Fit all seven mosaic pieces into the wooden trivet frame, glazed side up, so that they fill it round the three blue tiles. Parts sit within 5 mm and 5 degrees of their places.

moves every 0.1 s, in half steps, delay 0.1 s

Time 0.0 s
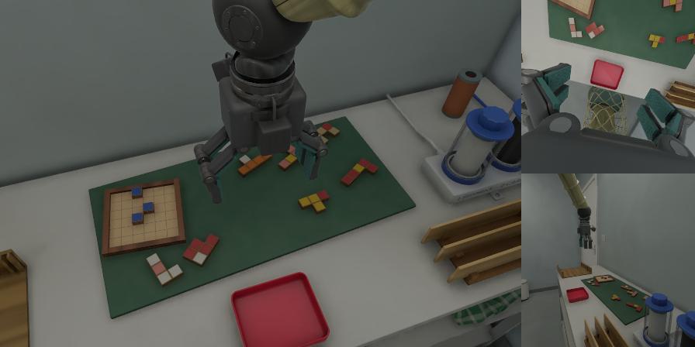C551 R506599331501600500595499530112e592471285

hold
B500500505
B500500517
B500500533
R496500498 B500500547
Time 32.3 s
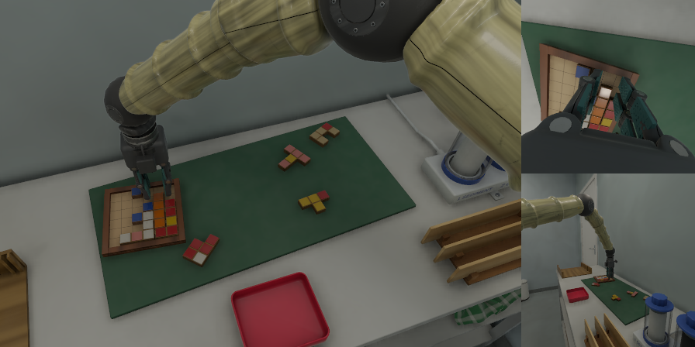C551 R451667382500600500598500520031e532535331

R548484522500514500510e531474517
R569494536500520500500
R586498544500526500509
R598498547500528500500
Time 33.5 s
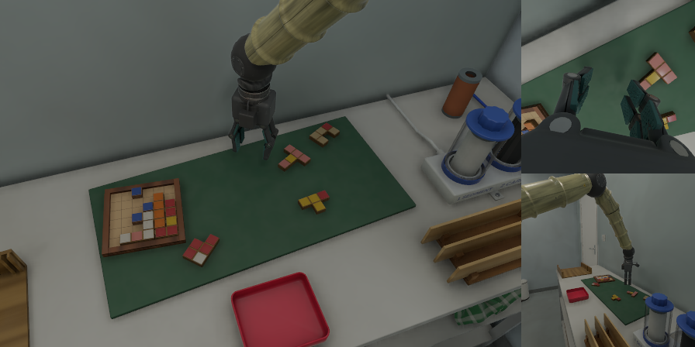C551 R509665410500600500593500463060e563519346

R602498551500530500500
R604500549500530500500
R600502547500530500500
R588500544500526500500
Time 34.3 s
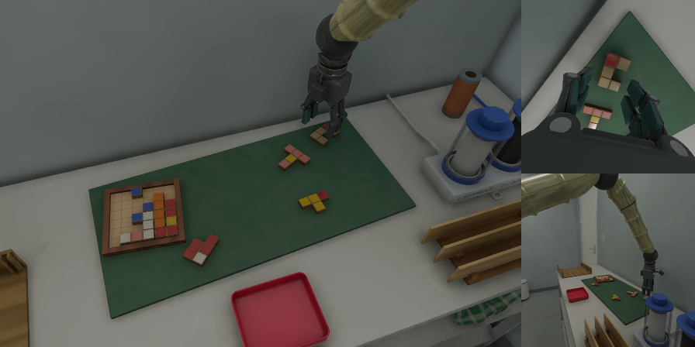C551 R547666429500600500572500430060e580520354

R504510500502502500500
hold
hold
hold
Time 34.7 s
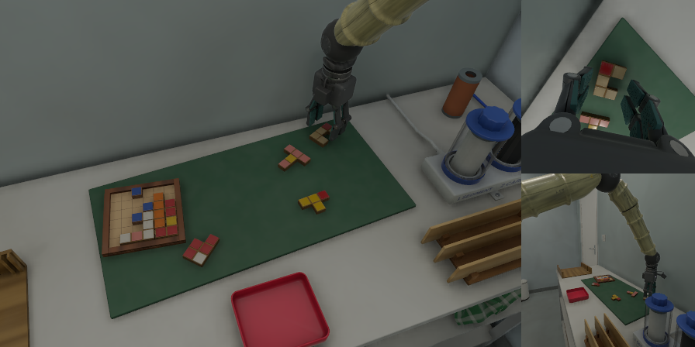C551 R548668429500600501571500429060e580521355

hold
hold
hold
hold
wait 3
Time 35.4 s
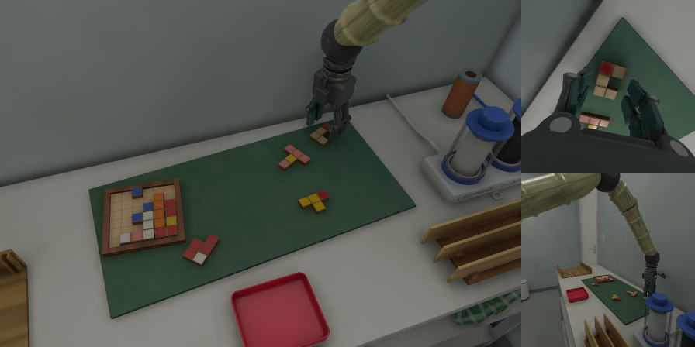C551 R548668429500600501571500429060e580521355

R500506498
R500516498
R500520500
R500518500
R500510500
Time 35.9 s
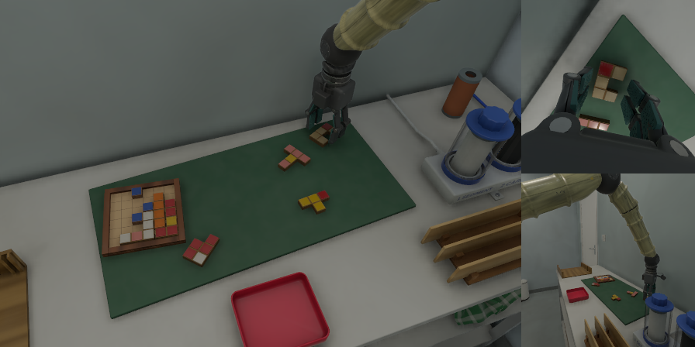C551 R548672429500600500571500429060e580524356

hold
hold
R500500498500500500480
hold
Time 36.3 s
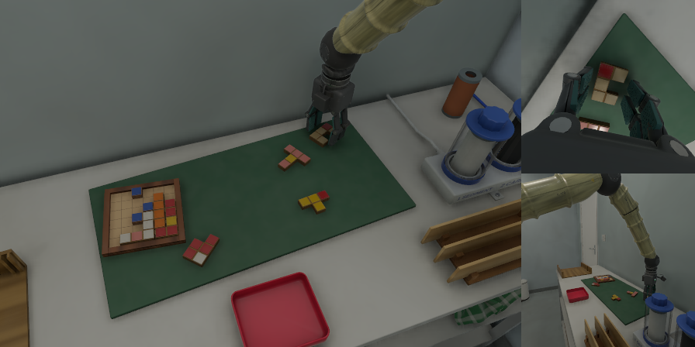C551 R548673429500600500571500429060e580524356

R500500500
hold
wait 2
R500490500
R498476498
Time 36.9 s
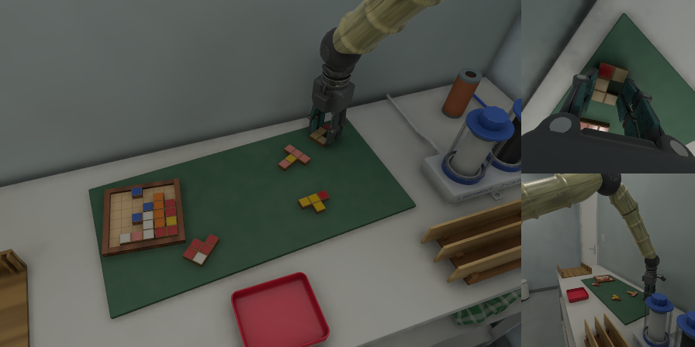C551 R548673429500600500571500429043e580524356

R494464495
R489456493
R471464483498504500500e491476483
R452476476498508500500e474484480
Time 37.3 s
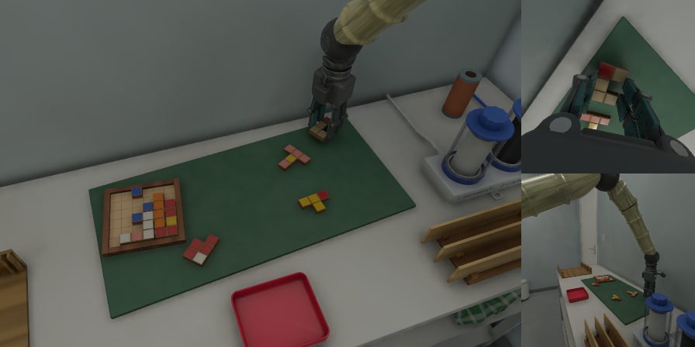C551 R546665428500600500570500429043e579518353

R431488466500512500500e450490474
R412494456500516500500e435496468
R402498449500518500500e425500463
R398498447500518500500e423502459
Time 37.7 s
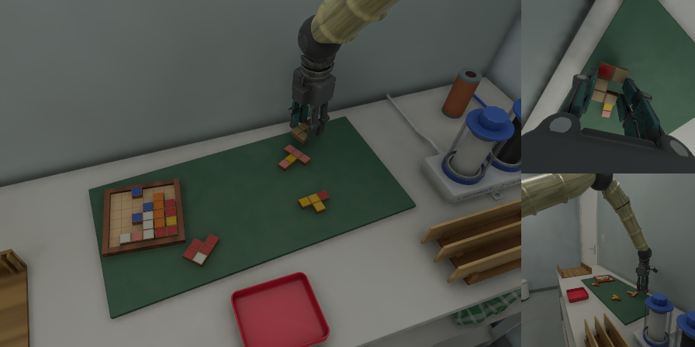C551 R530663420500600500563500422043e566517346

R398498449500518500500e425504457
R396500449500518500500e427508457
R396500447500518500500
R398500447500518500500
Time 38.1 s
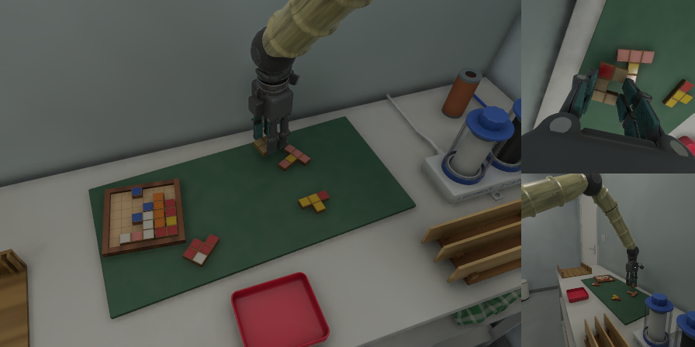C551 R507663409501600500551500414043e549519336

R396498447500518502500
R398498447500518502500
R398498449500516500500
R396500449500516500500
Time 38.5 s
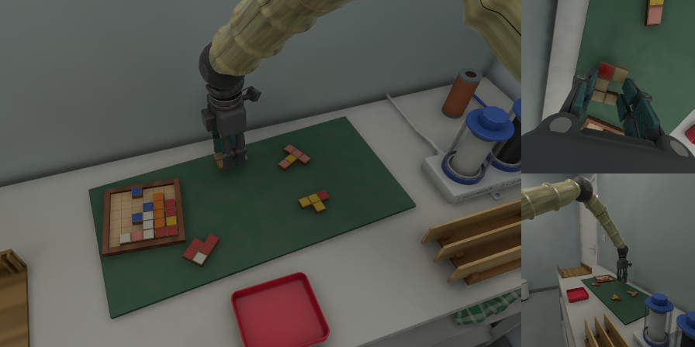C551 R484663397501600500539500408043e534523325

R396500449500518500500
R402500449500518500500e450530457
R412502454500516502500
R425502461500514502500
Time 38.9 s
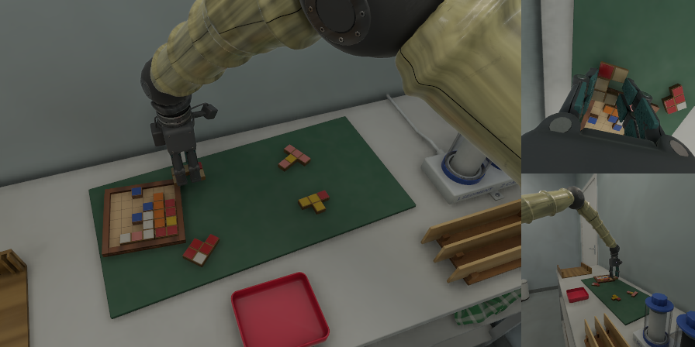C551 R462663386501600500526500403043e522530315

R446510473500510502500e481524488
R465516483e495520508
R485516493500502502500e501514512
R496510498500502500500e501508506
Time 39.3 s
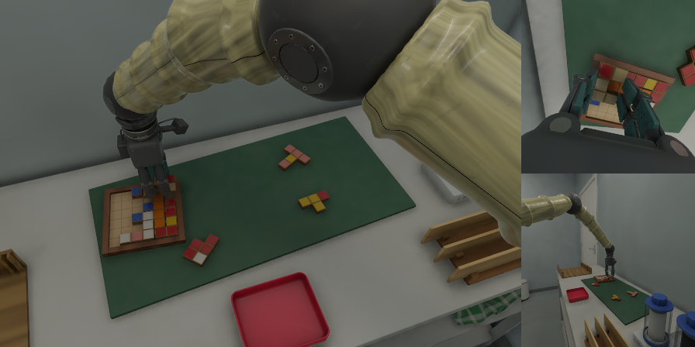C551 R451666381501600500520500402043e519534314

R500504498
hold
hold
hold
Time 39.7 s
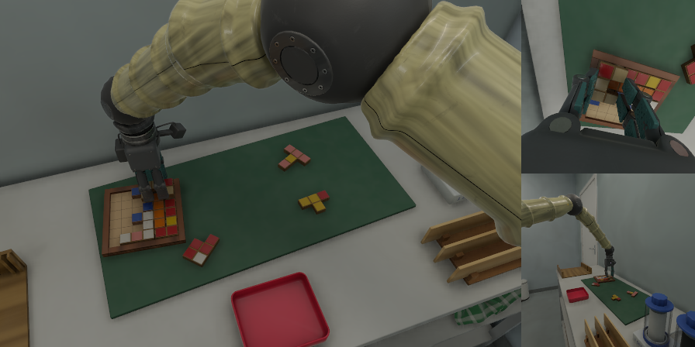C551 R451667381501600500519500402043e519535314

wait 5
R500500500
R502500500
hold
hold
hold
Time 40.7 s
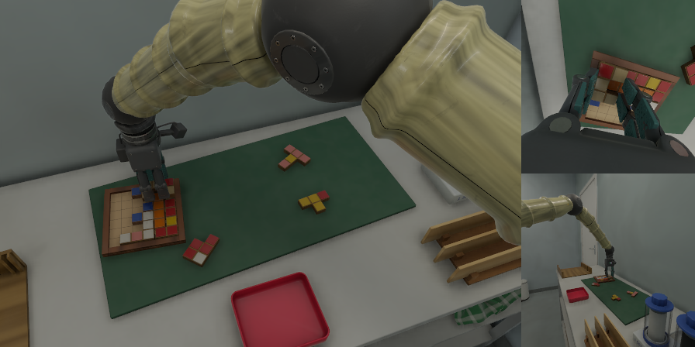C551 R451667381501600500519500402043e519535315

R498502500
R498506504502498500500
R498508504
R498506502
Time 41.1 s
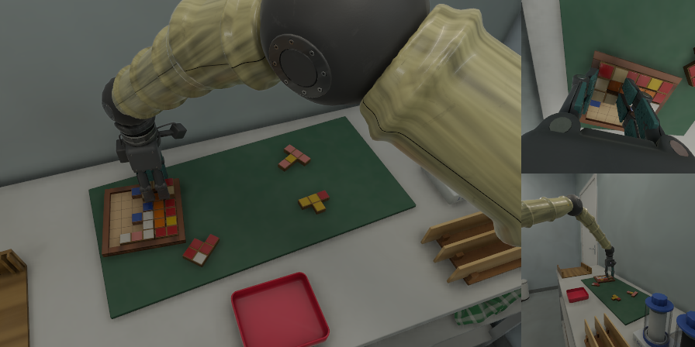C551 R451668382501600501520501402043e519536315

R500506500
R500506498
R500506500
R500506500
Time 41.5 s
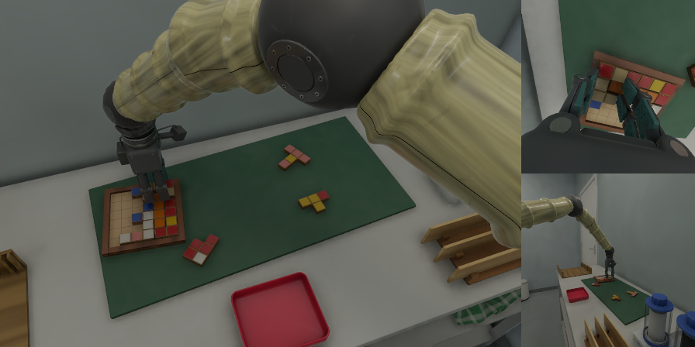C551 R451669382501600501520501402043e518537315

R500504500
R500502500
R500502500
hold
hold
